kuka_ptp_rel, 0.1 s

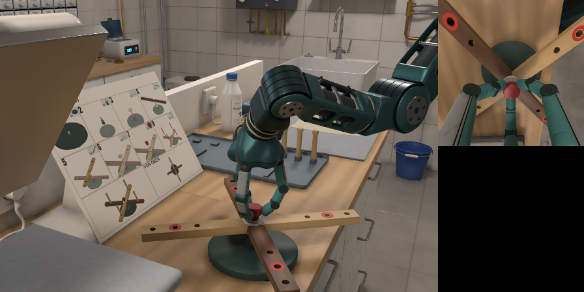R joints -80 40 69 -42 -104 -102, 239 486 99, 0 0 -100, -98 17 0, 22, tips 0 -18 151, 17 10 152, -18 10 152. Torso joints 742. Base. Camera -286 1013 481, 72 -61 -33, -64 -77 1

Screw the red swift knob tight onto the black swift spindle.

PTP_REL {A1 0.00, A2 -0.02, A3 0.07, A4 -0.01, A5 -0.03, A6 -0.02}
GRIP(24.0)
SET_index({index_x -1.1, index_y 1.0, index_z -1.0})
